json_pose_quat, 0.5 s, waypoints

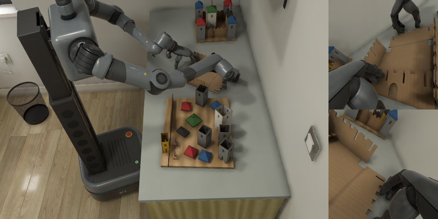R 730 -162 16, 0 0 -100, 76 65 0, 46, tips 16 15 123, 26 78 125, 6 78 124, -15 79 121. L 559 42 32, 0 0 -100, -100 7 0, 89, tips 16 5 124, 29 -102 123, 6 -99 125, -17 -99 121. Base. Camera 155 -1202 1232, 13 63 -77, 95 -29 -8
{"right": {"position": [0.730, -0.162, 0.016], "rotation": [0.000, 0.416, 0.909, 0.001], "gripper": 0.046, "thumb": [0.016, 0.015, 0.123], "index": [0.026, 0.078, 0.125], "middle": [0.006, 0.078, 0.124], "ring": [-0.015, 0.079, 0.121]}, "left": {"position": [0.559, 0.042, 0.032], "rotation": [0.001, -0.683, 0.730, 0.000], "gripper": 0.089, "thumb": [0.016, 0.005, 0.124], "index": [0.029, -0.102, 0.123], "middle": [0.006, -0.099, 0.125], "ring": [-0.017, -0.099, 0.121]}, "base": [0.000, 0.000, 0.000]}

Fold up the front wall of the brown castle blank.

{"right": {"position": [0.729, -0.161, 0.015], "rotation": [0.003, 0.416, 0.909, 0.002], "gripper": 0.047, "thumb": [0.017, 0.015, 0.124], "index": [0.026, 0.079, 0.125], "middle": [0.006, 0.078, 0.125], "ring": [-0.016, 0.078, 0.121]}, "left": {"position": [0.562, 0.037, 0.020], "rotation": [-0.001, -0.680, 0.734, -0.003], "gripper": 0.088, "thumb": [0.017, 0.004, 0.123], "index": [0.029, -0.099, 0.124], "middle": [0.006, -0.099, 0.124]}}
